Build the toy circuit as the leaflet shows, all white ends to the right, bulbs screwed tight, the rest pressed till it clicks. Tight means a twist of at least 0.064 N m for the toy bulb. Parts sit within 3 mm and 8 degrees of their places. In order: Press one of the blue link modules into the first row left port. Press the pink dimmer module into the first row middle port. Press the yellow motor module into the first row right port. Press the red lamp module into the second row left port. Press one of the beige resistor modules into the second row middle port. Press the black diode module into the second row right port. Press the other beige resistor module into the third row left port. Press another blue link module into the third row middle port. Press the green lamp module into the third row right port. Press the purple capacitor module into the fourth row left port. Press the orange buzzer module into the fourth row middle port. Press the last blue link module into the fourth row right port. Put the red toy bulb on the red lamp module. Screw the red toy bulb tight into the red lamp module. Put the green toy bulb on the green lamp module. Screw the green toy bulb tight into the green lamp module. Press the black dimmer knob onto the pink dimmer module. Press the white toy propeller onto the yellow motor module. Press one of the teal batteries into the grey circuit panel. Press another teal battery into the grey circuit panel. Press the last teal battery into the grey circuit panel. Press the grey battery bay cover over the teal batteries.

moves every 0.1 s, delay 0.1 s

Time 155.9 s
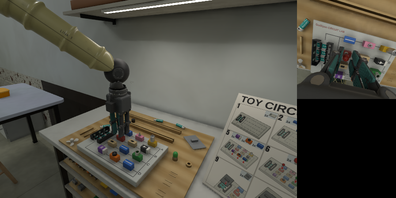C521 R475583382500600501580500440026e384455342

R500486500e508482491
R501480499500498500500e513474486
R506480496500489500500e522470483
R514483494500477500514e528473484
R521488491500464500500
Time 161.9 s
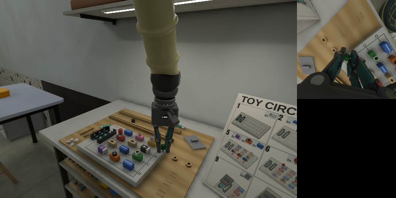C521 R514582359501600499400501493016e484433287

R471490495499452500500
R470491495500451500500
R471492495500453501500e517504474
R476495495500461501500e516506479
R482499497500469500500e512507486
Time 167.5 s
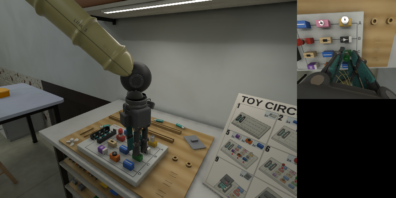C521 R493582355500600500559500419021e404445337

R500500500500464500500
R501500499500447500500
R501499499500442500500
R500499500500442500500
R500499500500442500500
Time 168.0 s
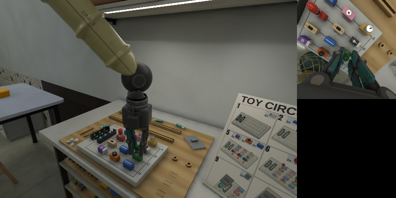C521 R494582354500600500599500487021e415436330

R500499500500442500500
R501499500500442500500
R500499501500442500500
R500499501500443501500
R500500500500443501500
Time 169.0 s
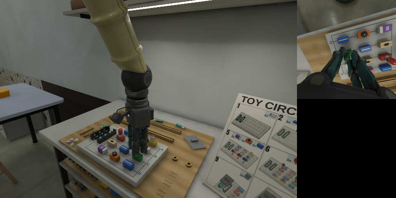C521 R494582355500600499449501586021e453423304

R499500500500442500500
R498500500500442500500
R499500500500443500500
R499499500500442500500e536510471
R499499499500442500500
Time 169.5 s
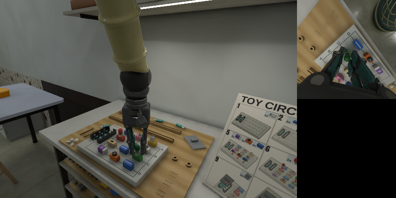C521 R494582355501600499400501493021e471425291

R499500499500443500500
R499500500500443500500
R499500499500442500500
R500499499500455500491e529518476
R500499499500479500500
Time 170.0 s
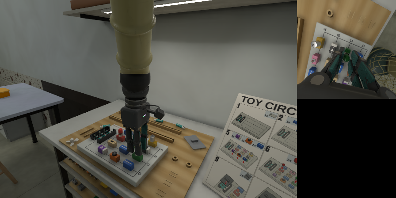C521 R493582354501600500460500408021e491433275

hold
hold
hold
R499500500
hold
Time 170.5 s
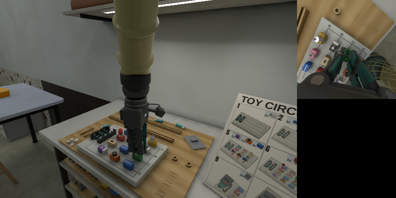C521 R494582354501600500469500405016e495436272

hold
hold
R498500501
hold
hold
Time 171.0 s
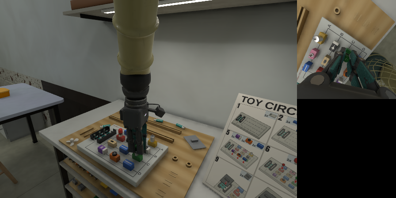C521 R493582354501600500469500405016e495435273

hold
R499501500500524500500
R499501501500549500500
R499501501500558500500
R500501501500559499500e465484529
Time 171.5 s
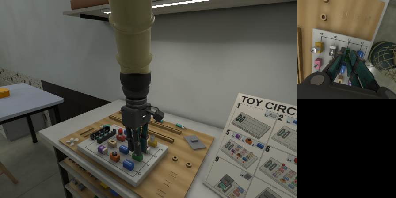C521 R493582355501600499429500429016e488432278

R501501500500559499500
R501501500500559500500
R501501500499558500500
R501501500499558500500
R501501500500558499500
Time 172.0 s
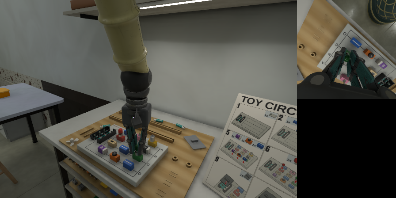C521 R494582355500600499406500533015e469425292

R501501499500558499500
R501501499499558499500
R501500499499558500500
R501500499500559500500
R501501499500558499500
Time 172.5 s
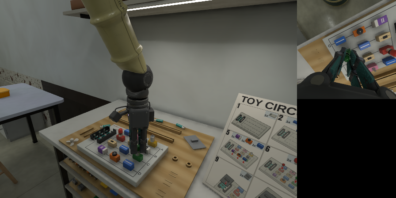C521 R494582355499600499488501599015e451423305

R501501499499558499500
R500501499499557499500e465509527
R500501499499558499500
R500501499499558500500
R500500499500557500500
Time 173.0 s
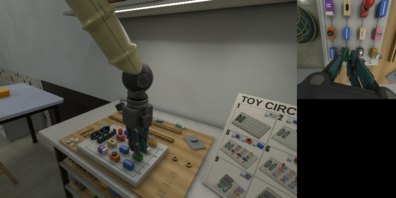C521 R494582355499600500584501555015e432427319

R499500499500558499500
R499500499499558499500
R499500500499554499507
R499500500499533499500
hold
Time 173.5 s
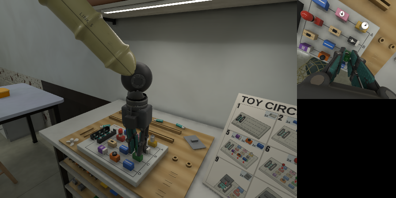C521 R493582355500600501590500456022e413438332

R500500500500501500500
R499500500500496500500
R499500500500475500500
R500499500500453500500
R502499500500444500500
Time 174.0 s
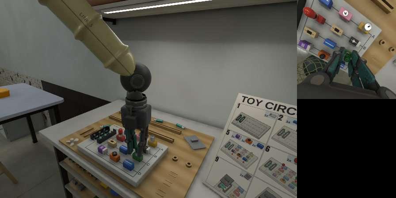C521 R493582355500600500597500477022e413437331

R501500500500442500500
R500500500500442500500
R500499500500442500500
R501499500500443500500
R500499500500442500500
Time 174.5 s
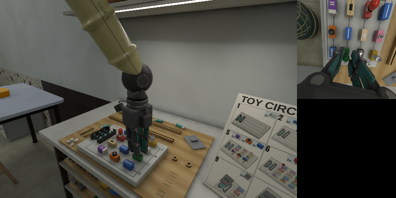C521 R494582355500600500564501577022e432427318

R499499500500442500500
R500499500500443500500
R499500500500442500500
R499500501500442500500
R499500501500443500500
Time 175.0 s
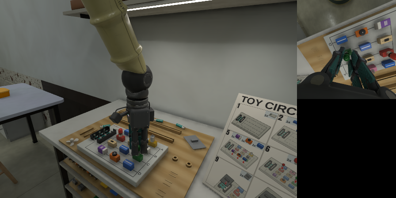C521 R494582355500600499459501591022e451423305

R499499500500442500500
R499499499500442500500
R499499500500442500500e534506472
R499500500500443500500
R499500500500443500500
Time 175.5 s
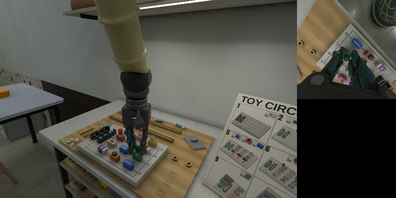C521 R494582355501600499400501503022e469425292

R499500499500443500500
R499499499500443500500
R499499499500442500500e537519470
R499500499500446500491
R500500500500467500500
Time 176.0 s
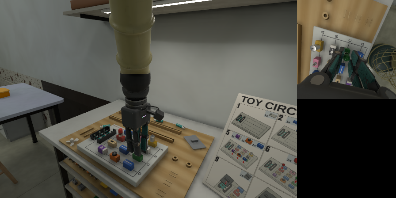C521 R494582354501600500451500413022e489432277

R499500500500489500500
hold
hold
hold
R499500500500525500500
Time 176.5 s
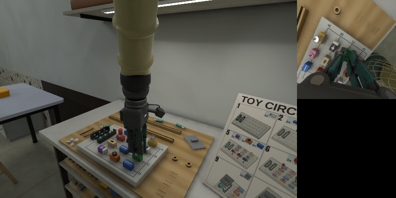C521 R494582354501600500469500405015e494436273

R499501500500550500500e472483524
R499501501500558500500
R500501501500558500500
R501500500499559500500
R501500500499558500500
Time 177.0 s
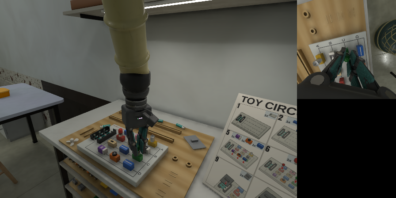C521 R493582355500600500406500467015e481428284

R501500500500558499500
R501500500500558499500
R501500500499558499500e467496527
R501500500499558499500
R501500499500558499500
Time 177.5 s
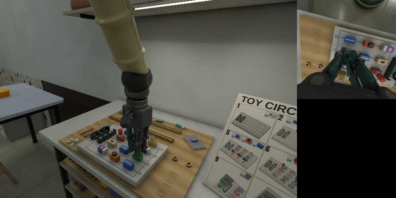C521 R494582355500600499429501570014e462424298

R501500499500558499500
R501500499500558499500
R501500499500558500500
R500500499499558500500
R500500499499557499500
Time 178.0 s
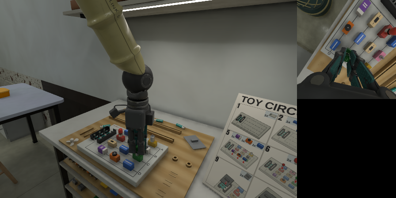C521 R494582355499600500532501595014e444424310

R500500499499557499500
R500500499500558499500
R499500499500558499500
R499500499499558500500
R499500500499558500500
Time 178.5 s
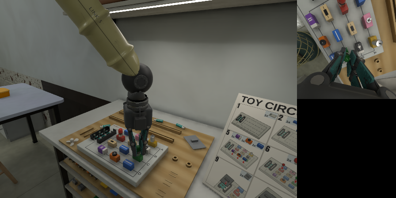C521 R494582354499600501599501514014e424431324

R499500500499554499507
R498500500500533499500
hold
hold
R500500500499496500500
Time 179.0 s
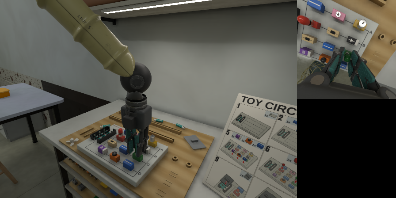C521 R493582355500600501588501453022e410439333

R500500500499475500500
R500499500500453500500
R501499499500444500500
R502499499500442500500
R501499500500442500500
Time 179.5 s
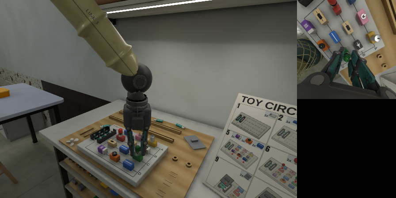C521 R494583354500600500598500521022e420433327

R500499500500442500500
R500500500500442500500
R500500501500442500500
R500499501500442500500
R500499500500442500500
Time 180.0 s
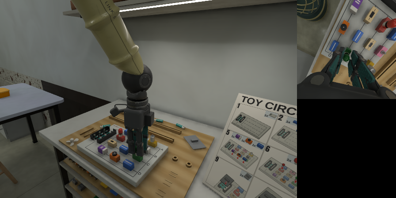C521 R494583355500600499524501597022e439425314

R499499500500443500500
R499499501500443500500e535498473
R499500500500442500500
R499500500500442500500
R499500500499442500500
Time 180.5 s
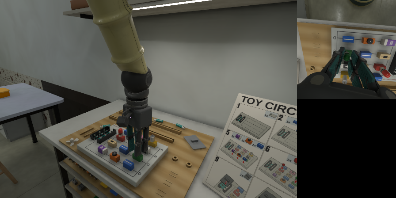C521 R494583355501600499424501565022e459423300

R499499500499443500500
R499499499500443500500
R499499499500442501500
R499500499500443500500
R499500500500443500500
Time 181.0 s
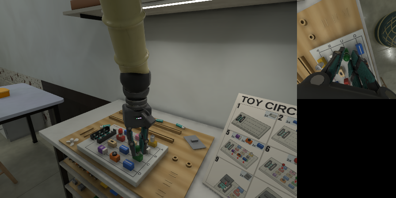C521 R494582355501600499408500461022e477427286

R498500500500442500500
R499500499500446500491e535521471
R500499499500467500500
R500499500500489500500
hold
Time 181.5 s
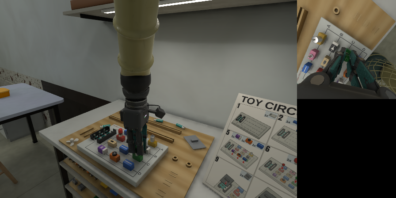C521 R494583354501600500469500405015e494436273

hold
hold
hold
R499500500500525500500
R499501500500549500500
